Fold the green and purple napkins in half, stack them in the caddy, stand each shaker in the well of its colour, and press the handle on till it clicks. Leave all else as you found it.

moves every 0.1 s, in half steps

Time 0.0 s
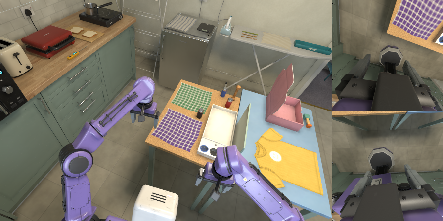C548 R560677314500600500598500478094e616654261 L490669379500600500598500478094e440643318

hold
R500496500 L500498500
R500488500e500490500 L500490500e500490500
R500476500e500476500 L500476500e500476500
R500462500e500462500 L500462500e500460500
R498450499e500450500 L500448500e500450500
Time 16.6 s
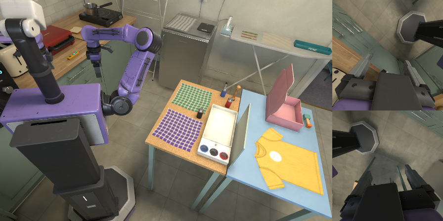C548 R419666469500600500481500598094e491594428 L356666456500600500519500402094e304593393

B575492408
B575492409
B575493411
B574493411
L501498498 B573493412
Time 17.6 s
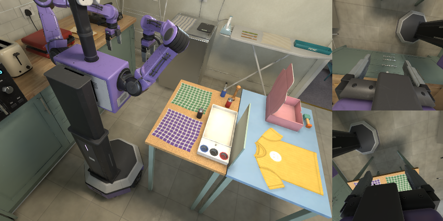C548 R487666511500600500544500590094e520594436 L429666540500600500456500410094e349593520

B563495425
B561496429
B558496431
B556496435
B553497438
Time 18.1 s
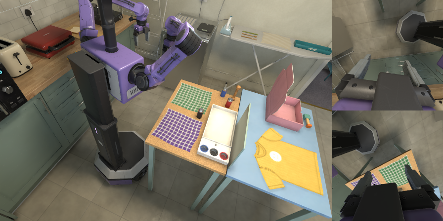C548 R521666515500600500566500575094e532594433 L472666558500600500433500425094e390593560

L498500499 B550497443
B546498447
B543498450
L497498497 B540498455
B536499458
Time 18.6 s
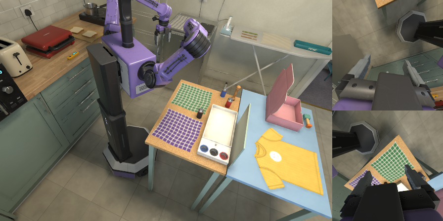C548 R546666512500600500580500560094e541594429 L507666564500600500420500440094e427593582

L498498499500498500500 B532499464
R497500500 B528499469
B525499472
B521500478
L497500500 B516500482
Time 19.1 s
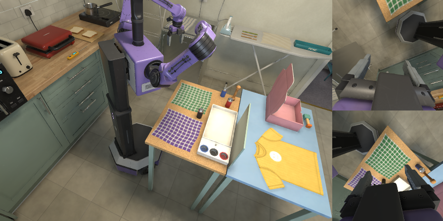C548 R561666508500600500587500550094e546594427 L529666564500600500414500450094e451593591

R499498502 B512500487
B508500489
hold
B501500493
B500500485
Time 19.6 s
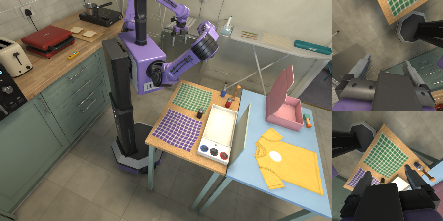C548 R565666507500600500588500548094e548594426 L534666564500600500412500452094e457593594

B500500473
B499500461
R501502496 L503500497 B500500451
B500500442
R500500497 B500500434
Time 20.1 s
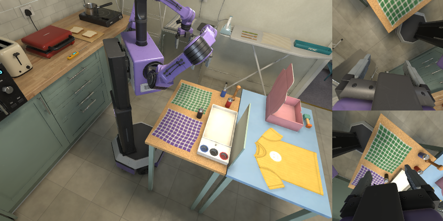C548 R566666493500600500594500535094e538594415 L543666554500600500407500464094e471593593

L501500498 B499500428
B500500421
B500500417
R500500497 B500500414
B499500414
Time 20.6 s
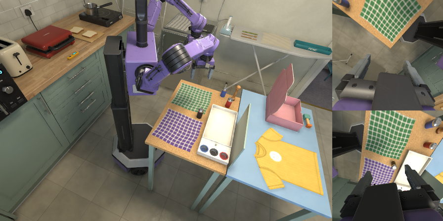C548 R563666465500600500600500509094e516594398 L558666530500600500400500491094e499593587

B499500414
B499500416
B500500419
B500500425
B500500432
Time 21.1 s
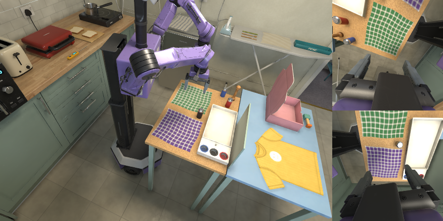C548 R552666437500600500598500480094e487594387 L565666501500600500402500519094e525593573

B499500441
B499500449
B499500459
R500500503 B500500470
L500500503 B500500482
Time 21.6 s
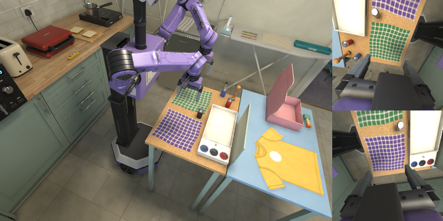C548 R542666423500600500593500464094e470594384 L565666484500600500406500535094e538593561

R503500503
L502500504
hold
hold
R500500500
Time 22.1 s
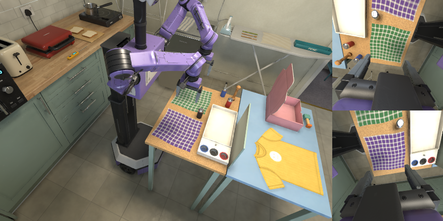C548 R541666423500600500593500463094e469594384 L565666483500600500407500537094e539593561

hold
hold
hold
R507532528500500500468e534512495 L507532522500500500468e524526524
R519566554500500500460e563514504 L513566543500500500460e536542544
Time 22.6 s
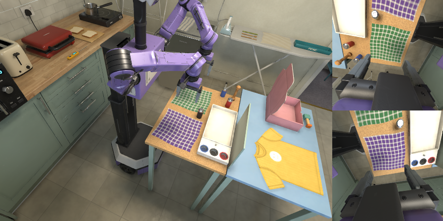C548 R542666423500600500593500463077e469594384 L565666484500600500407500537080e540593561

R526596579500500500467e589514520 L518596561500500500464e541554557
R534606588e597510538 L524608569
R531608591 L523610571
R528608589 L519608570
R526608589 L517606568
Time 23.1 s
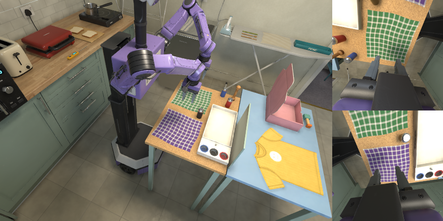C548 R547686439499600500593500463044e488596391 L570687496500600500407500537044e546604572

R528608589 L517606568
R530608590 L519608570e517560547
R533608590 L522608569
R530608585e587554576 L520608565500498500500
R526610576501498498500 L517608560
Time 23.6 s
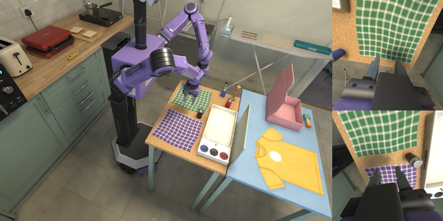C548 R553708457499600500593500463044e507603407 L574708510500600500407500536044e550615581

R521612564 L513610549
R516608549 L510606538e525550508
R510578530 L506576524
R507544514 L502542513
hold
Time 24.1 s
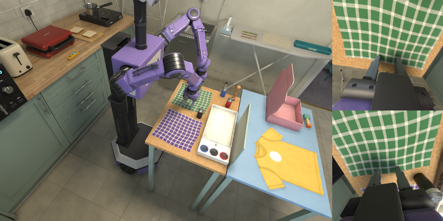C548 R556726466499600500593501464044e518614418 L576726517499600500407500536044e554624583

hold
L498500499
hold
R500506500 L501506498
R497516500 L503514497
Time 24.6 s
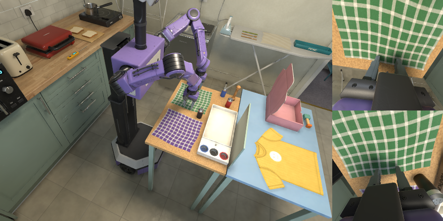C548 R556726466500600500593500464044e518614418 L576727517500600500407500536044e554624583

R496522499 L503518497
R496522499 L503520497
R498518499 L501516498
R500512500 L501512498
R500510500
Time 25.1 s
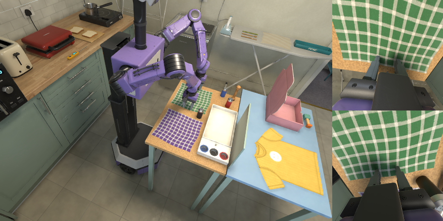C548 R555729466500600500593500464044e519615419 L576730517500600500407500536044e556625581

hold
hold
R500510500500500500490 L500508500500500500490
R500508500500500500490 L500506500500500500490
R500506500500500500490 L503506500500500500491
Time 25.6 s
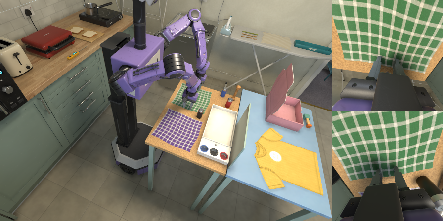C548 R555729466500600500593500464035e519615419 L576730517500600500407500536035e556624581

L503504500
R501506498500500500492 L503504500499500502490
hold
R501504498500500500490 L503504500500500500490
R501504498500500500490 L502504501500500500490
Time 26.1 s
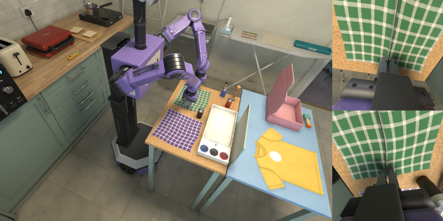C548 R555729466500600500593500464011e519615419 L576729517500600500407500536010e556625581

R501504498500500500495 L502504501500500500495
R501506498500500500495 L502504501500500500495
hold
L500506500
R500504500
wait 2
R501466498 L502466501
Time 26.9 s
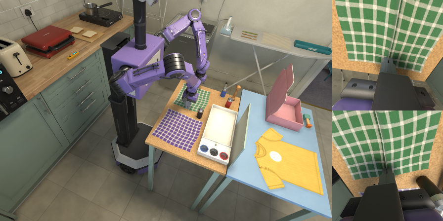C548 R555729466500600500593500463003e519615419 L576730517500600500407500536002e556624581

R501428498 L500426503
R504392495500500500495 L502390501e450466536
R502378494 L498376499e448466535
R504376490498500499500 L502376491498500499500e453468526
R510376485 L509378487500500497500e458464514
